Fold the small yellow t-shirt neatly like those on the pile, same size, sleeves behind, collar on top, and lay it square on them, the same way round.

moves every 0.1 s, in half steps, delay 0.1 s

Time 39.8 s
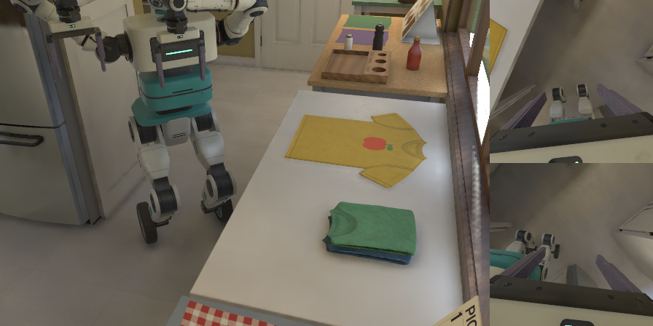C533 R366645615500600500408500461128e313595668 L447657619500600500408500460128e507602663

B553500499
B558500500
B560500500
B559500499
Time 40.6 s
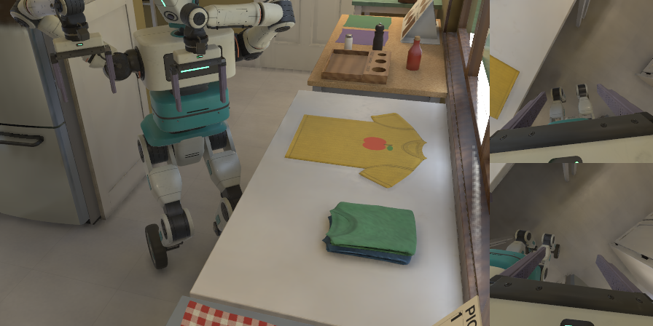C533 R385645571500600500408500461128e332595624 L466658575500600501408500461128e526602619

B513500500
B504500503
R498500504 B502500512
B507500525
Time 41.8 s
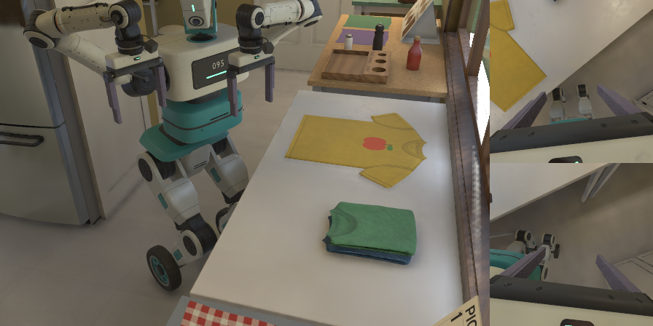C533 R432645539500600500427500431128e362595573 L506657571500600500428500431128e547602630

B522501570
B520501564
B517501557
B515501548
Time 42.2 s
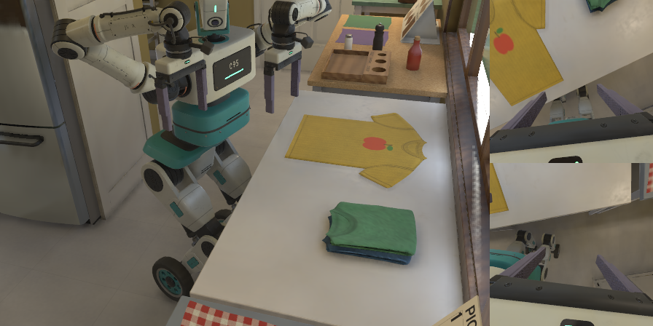C533 R462645531500600500443500418128e388595548 L528657578500600500444500417128e556603645

B512501538
B508500526
R497500500 B504500513
R494500500 L496498498
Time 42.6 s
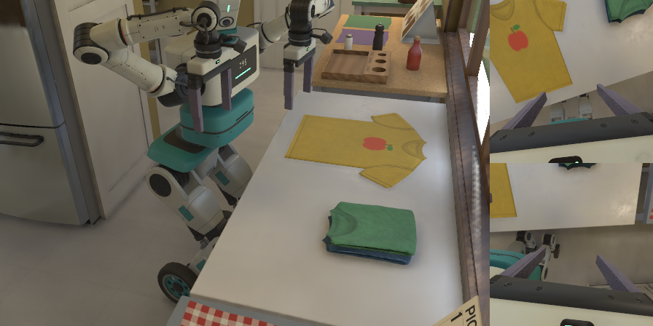C533 R478645530500600500452500412128e404595538 L539657583500600500453500412128e560603654

hold
hold
hold
hold
L523500499499498498496
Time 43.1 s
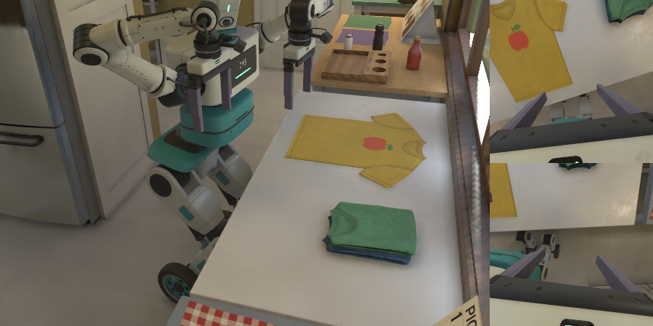C533 R477645530500600500452500412128e405595537 L538657583500600500453500412128e560602654

L548500499499496496488
L571504498498496494500
L587506495495494491480
L596508496494492490500
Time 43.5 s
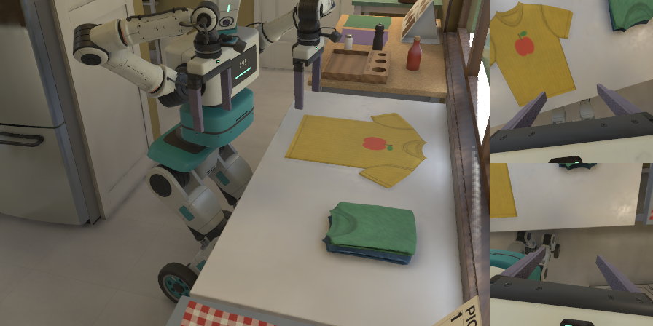C533 R477645530500600500452500412128e405595537 L548658583503600499455501411120e562604656

L593510495497492490491
L590512495497494490500
L589514494495494488492e509508511
L586514493494492490500e508506506
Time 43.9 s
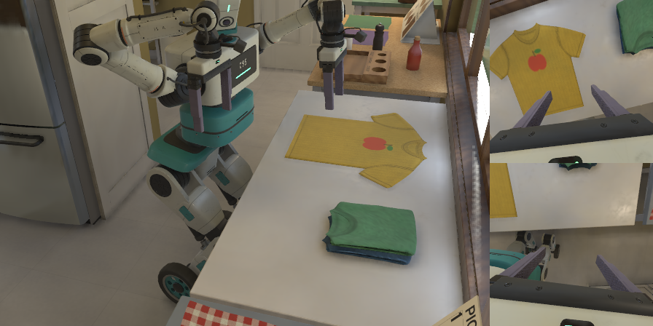C533 R477645530500600500452500412128e405595537 L569660582510599497459501409099e565607659

L581516494497492490492
L577520493497494490500
L574520492494494490492
L573522494494492490500
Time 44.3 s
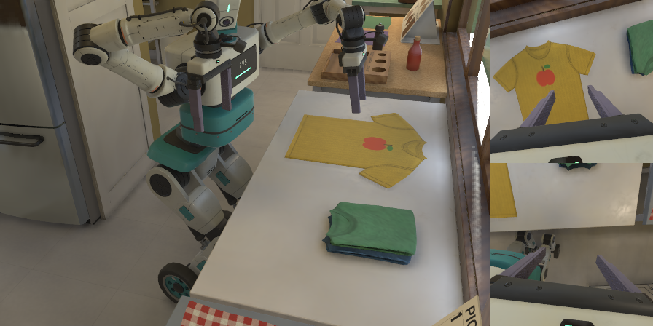C533 R477645530500600500452500412128e405595537 L587664581517598494464501407083e567610659

L570524491495494488493
L566524489497496490500
L563528491497496490494
L560536491495496491500
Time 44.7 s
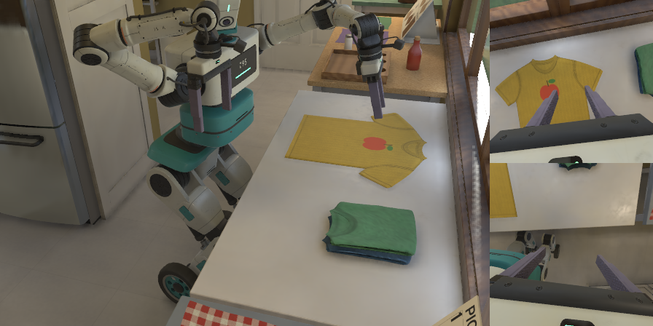C533 R477645530500600500452500412128e405595537 L603669580525597492469500405068e568614657

L558544491495498491495
L555552488498500491500
L552560488498500491494
L551570489498500491500
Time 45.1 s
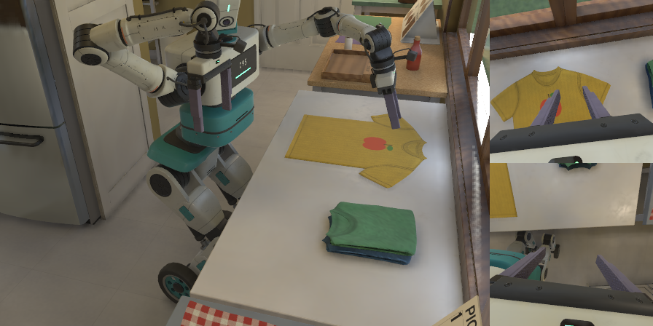C533 R477645530500600500452500412128e405595537 L616679578531595490470500404057e570620655

L548572489496500493496
L541568489496500493500
L534562490496500493500
L525548492498500494500
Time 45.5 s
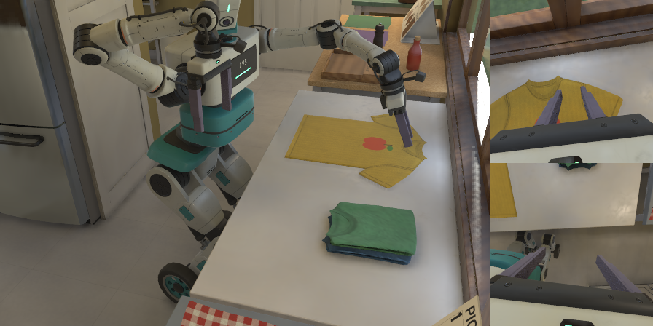C533 R477645530500600500452500412128e405595537 L626694576536593489471500404047e571630652

L516532494499500496500
L507514496
L502504499499500498497
hold
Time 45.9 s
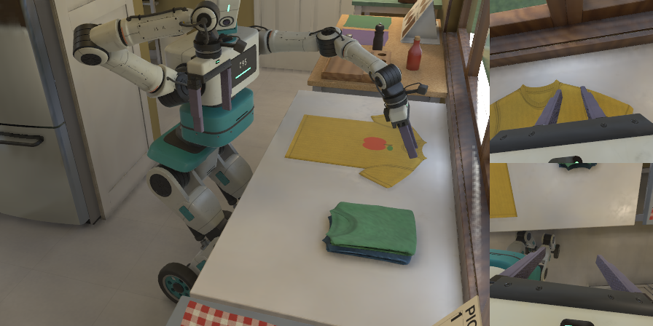C533 R477645530500600500452500412128e405595537 L630702574539591488471500404047e571635650

hold
L500500500500500500497
hold
hold
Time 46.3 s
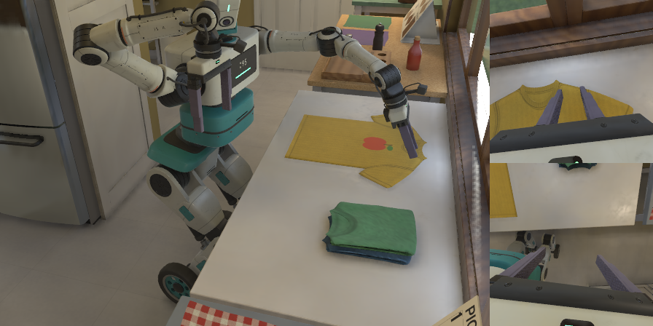C533 R477645530500600500452500412128e405595537 L630702574539591488470500404044e571635650

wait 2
R500502497502502499500
R500506494503504497500
R499510490505506496500
R500514487508508494500e489532478
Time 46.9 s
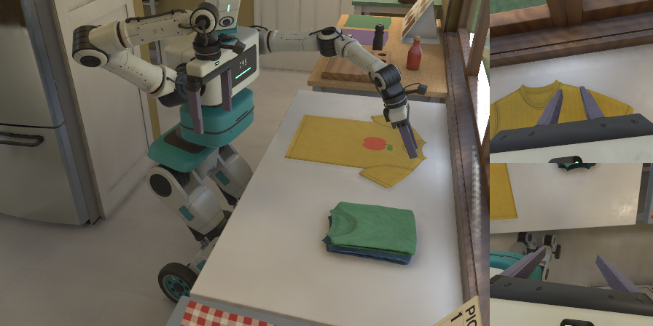C533 R477646529501600502451502413128e404596537 L630702574539591488470500404044e571635650

R501520486511510491500e487544469
R503526485511512491500e487548469
R504532483514512491500e490554466
R510538484516512492500e493562461
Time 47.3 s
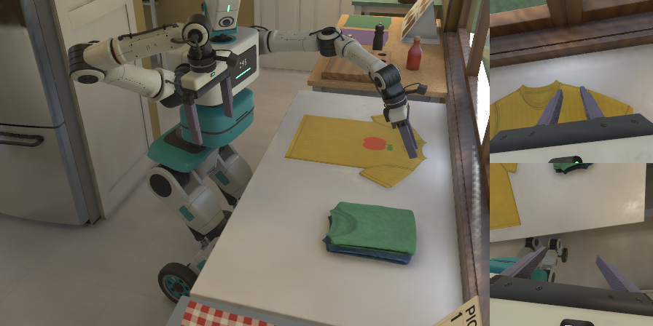C533 R478651526508599510444513418128e402605531 L630702574539591488470500404044e571635650

R517542486518512490500e498570457
R524548491519512492500e505574456
R530552496520512493500e515578456
R538556502520508496500e522582455
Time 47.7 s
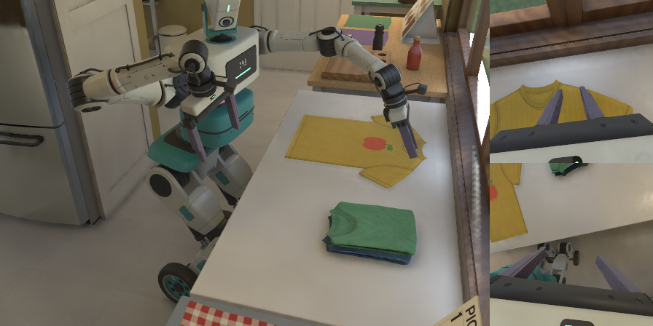C533 R482661523516596523438528427128e401620521 L630702574539591488470500404044e571635650

R546558511520506496500e538582455
R555558522520504499500e548584457
R561556532518500500500e559584461
R566554541517498501500e571578464
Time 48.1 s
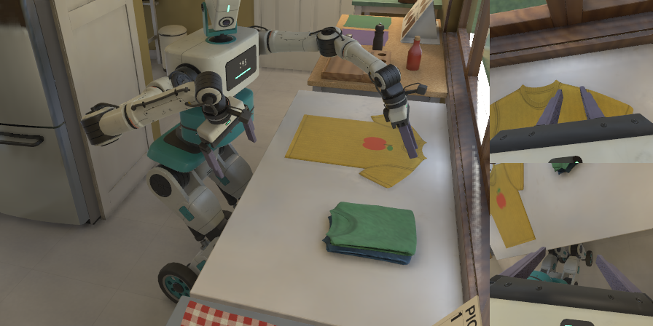C533 R493674527519591538436541435128e410639511 L630702574539591488470500404044e571635650

R571548550515496503500e582566470
R573542559511492504500e587556476
R571538566507490505500e592550483
R568532571504488505500e596542490
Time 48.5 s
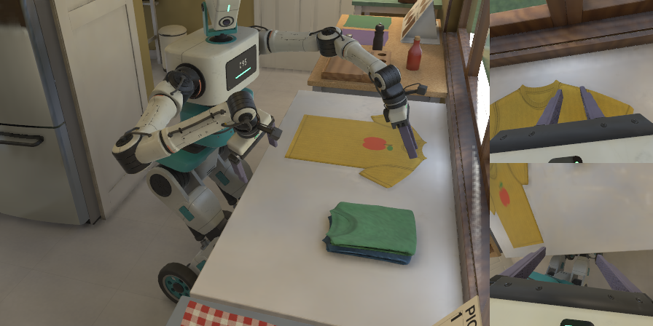C533 R509685539513587548438545436128e428655505 L630702574539591488470500404044e571635650

R564528574501488504500e596528496
R559524576498488504500e596522503
R550520575495486504500e596514508 L500500500
R543516573493486504500e588504512
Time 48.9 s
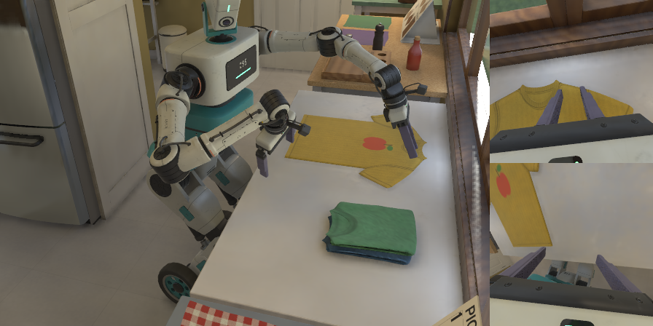C533 R522691556504587548442542430128e451662504 L630702574539591488470500404044e571635650

R539512569491488502500e580498514
R531512562491490502500e575494518
R525510555491490502500e565494519
R520508549490492501500e554492518
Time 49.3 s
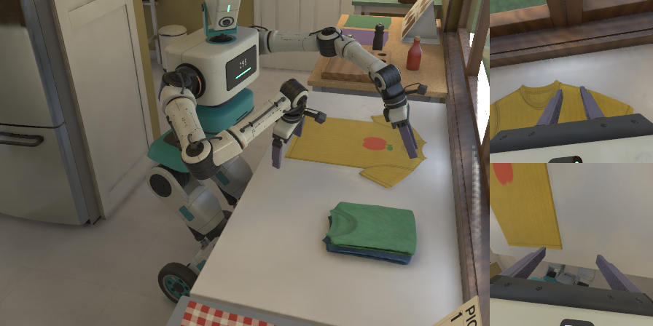C533 R530694571497591542448535422128e470662508 L630702574539591488471500404044e571635650

R516508541492492499500e547492518
R513506534493494498500e537494516
R509504524494496500500e529492512
R504502515497496500500
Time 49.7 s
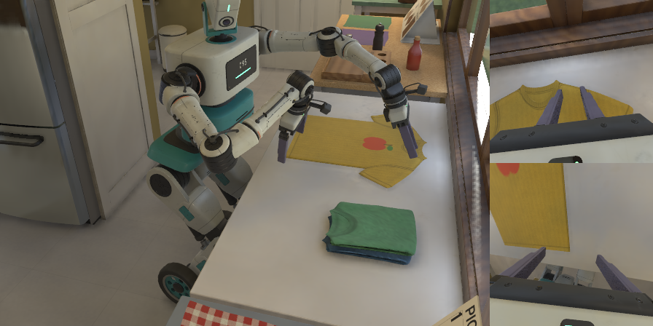C533 R533695580495593535453529417128e481660512 L630702574539591488470500404044e571635650

R504500507499498498500
R501500502499500498500
R500500500
hold
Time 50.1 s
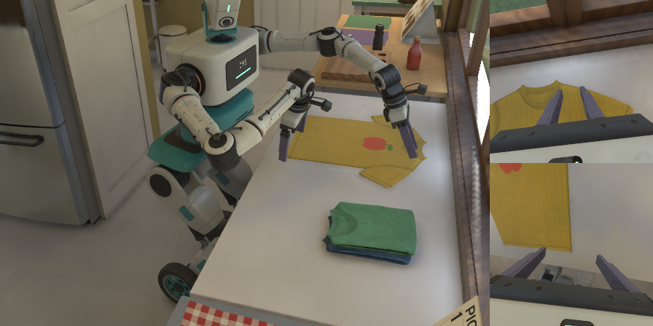C533 R534696581495594534454528416128e483660513 L630702574539591488470500404044e571635650

hold
R502500512496498498490
R505502525490494498470
R507506539485492497500 L500502500
R509510545482490494460 L500504500501502502500
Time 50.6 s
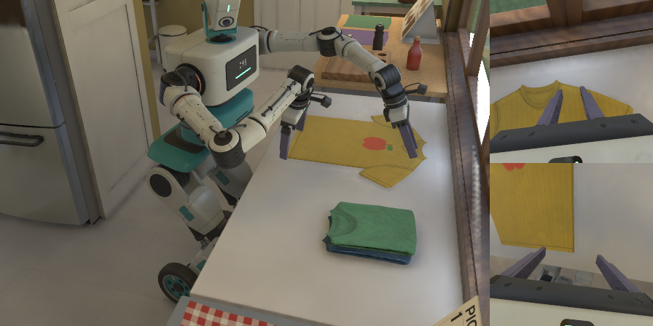C533 R534696585495596529456524413118e486659515 L630702574539591488470500404044e571635650

R510512546482488494471e552476534 L500506500
R510516544481488495470e552464537 L499506498
R511520541479488494500e550470541 L500508500
R508524538481490493491e545480541 L500510500
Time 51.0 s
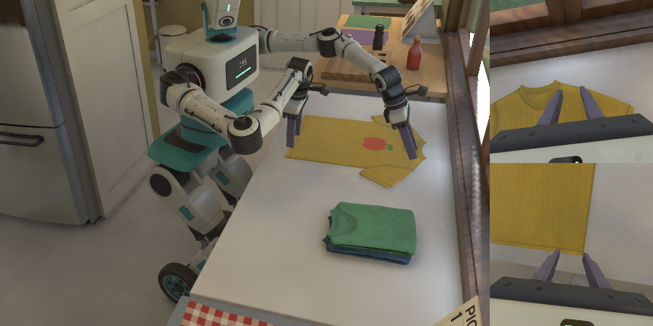C533 R536699595498599514465512407058e498654523 L630703574538591488470500405044e571635650

R509528532485494497500e539492540 L500514500
R506532526489496499496e531506537 L500514500
R505530519492498499500 L500512500
R502526512494500500500 L498512501
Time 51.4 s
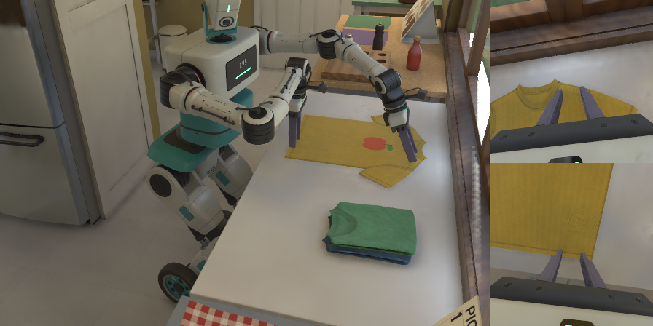C533 R538706602499600502470502405045e507652532 L630706574539591488470500405044e571637650

R501514504 L500506500
R501504502
hold
hold
hold
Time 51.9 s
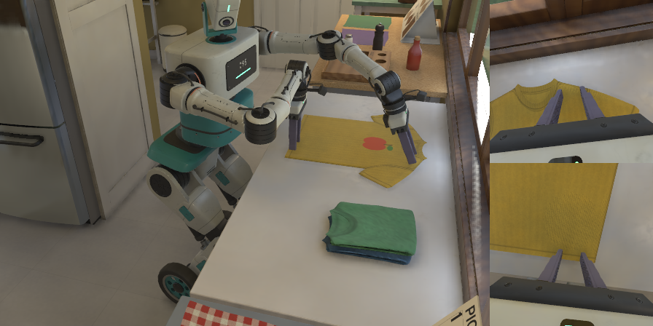C533 R538708603500600500470500405045e508653535 L630707574539591488470500405044e571637650

R500502500 L500504500
R500506500 L500506500
R500508500 L500508500
R500508500 L500508500
R500508500 L500508500
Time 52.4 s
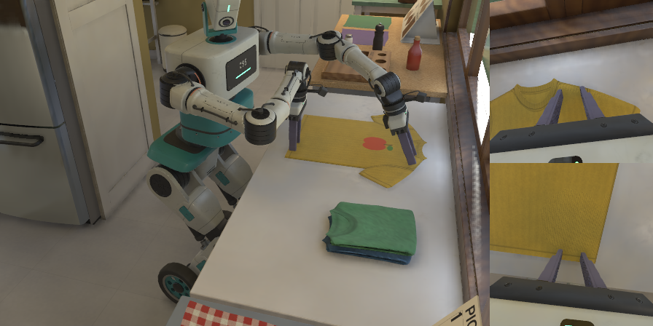C533 R538710603500600500470500405045e508654535 L630708574539591488470500405044e572638650

R500506500 L500508500
R500506500 L500508500
R500508500 L500508500
R500508500 L500506500
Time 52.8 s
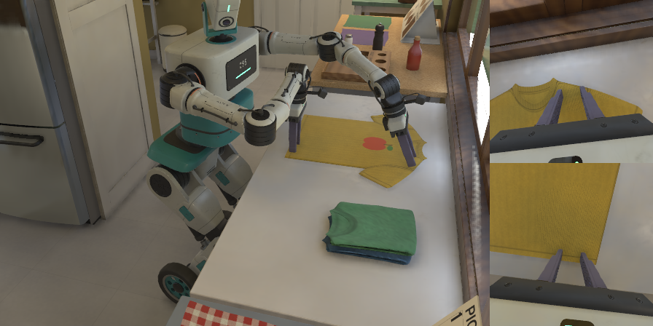C533 R538711603500600500470500405045e508654534 L630710574539591488470500405044e572639650

R500508500
L500506500
hold
L500506500
L500508500
hold
R500506500
hold
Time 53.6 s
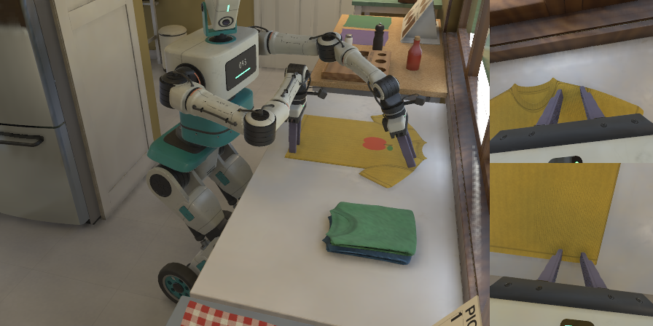C533 R538711603500600500470500405045e508655535 L630710574539591488470500405044e572639649

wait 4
R500506500500500500495 L500508500501500502496
hold
R500508500
L500508500498500501500
R499506498
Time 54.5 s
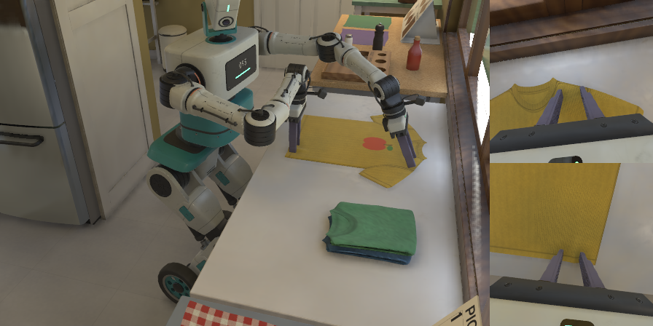C533 R538711603500600500470500405040e508655534 L630710574539591488470500405044e571639649

hold
R500508500500500500496 L500508500501500502496
hold
L500510500
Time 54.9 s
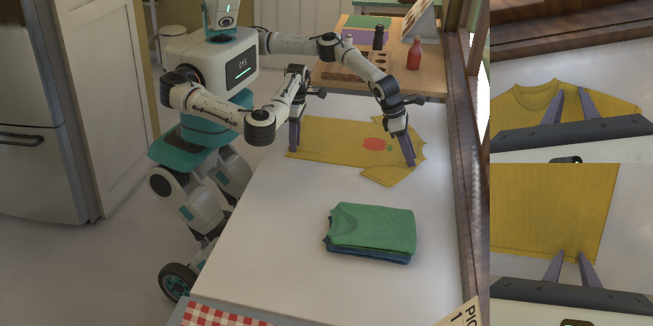C533 R538711603500600500470500405037e508655534 L630711574539591488470500405037e571639649

R499506498
R499506498501500502496 L500510500500500500496
R500508500
hold
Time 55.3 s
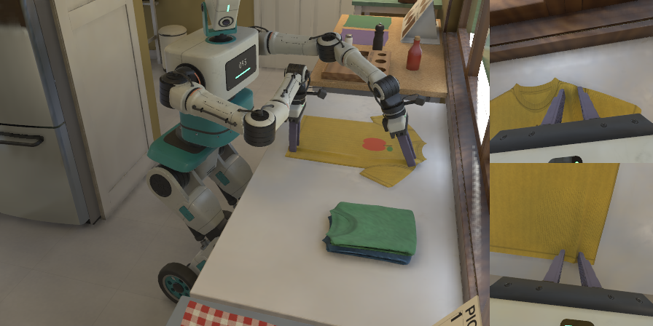C533 R538711603500600500470500405033e508655534 L630711574539591488470500405033e571639649

hold
R500506500500500500496 L498510501501500502496
hold
R500508500
hold
R500508500500500500495 L500512500500500503495
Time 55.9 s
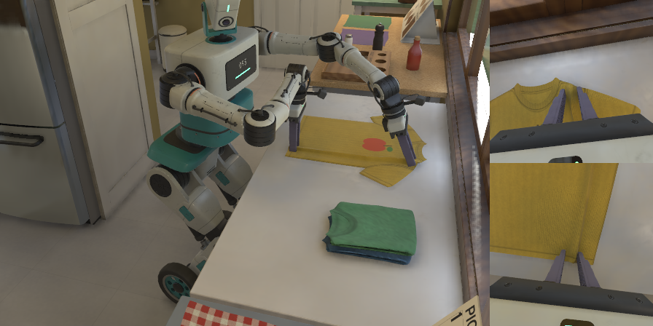C533 R538711603500600500470500405029e508655534 L630711574539591488470500405029e571639649

hold
hold
hold
R500506500501500502496 L500510500500500500496
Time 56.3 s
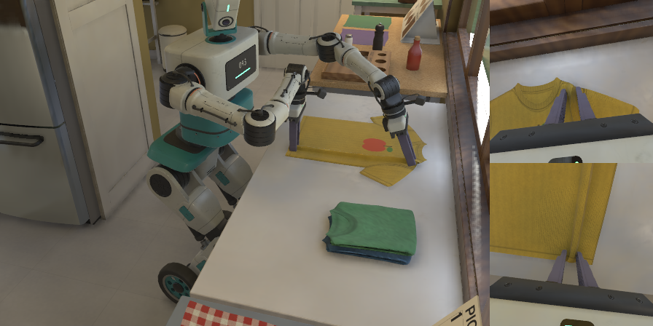C533 R538711603501600500470500405025e508655534 L630711574538591488470500405025e571639649

hold
R500508497
hold
R500508500500500500495 L500512500501500502496
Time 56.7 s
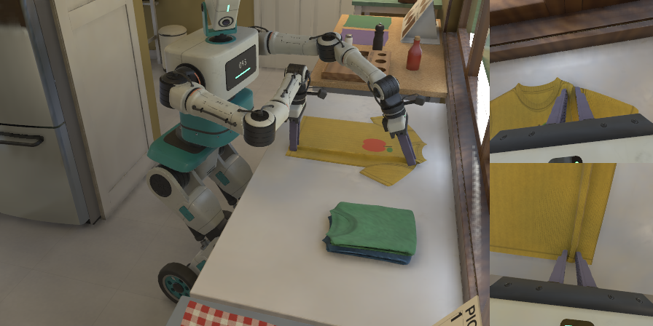C533 R538711603500600501470501405021e508655534 L630711574539591487470500405021e572639650

hold
hold
hold
R500506500498500501496 L498512501501500502495
hold
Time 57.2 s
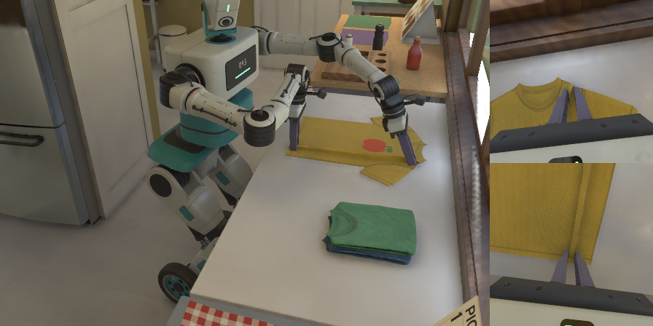C533 R538711603500600501470501405016e508655534 L630711574539591488470500405017e571639649

R500508500
hold
R499508498500500500496 L498512501498500501497
hold
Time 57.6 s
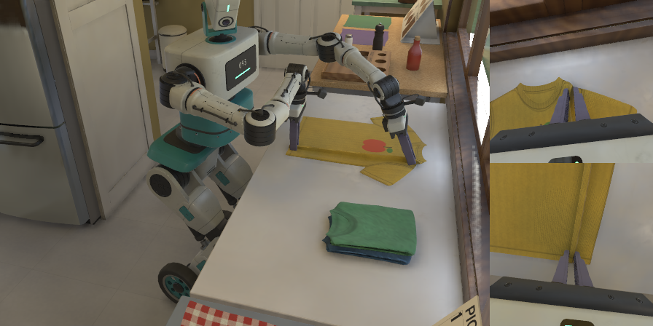C533 R538711603500600500470500405013e508655535 L630711574539591488470500405013e571639649

L501512502501500502500
R502508499501500502500
R502508499501500502497 L500510503501500502497
R500508500500500500505
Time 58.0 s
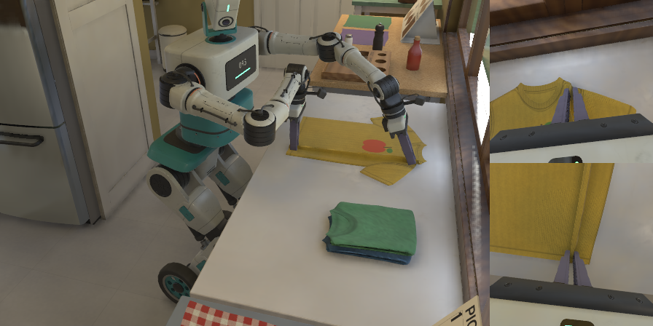C533 R538711603500600500470500405009e508655534 L630711574539591487470500405009e572639650

R500508500500500500490 L500510500501500502503
hold
R500506500 L498510501501500502495
hold
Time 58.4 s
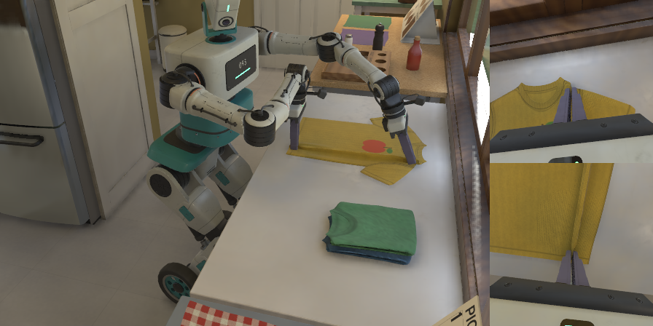C533 R538711603500600500470500405004e508655534 L630711574539591488470500405005e571639649

R500508500
hold
hold
hold
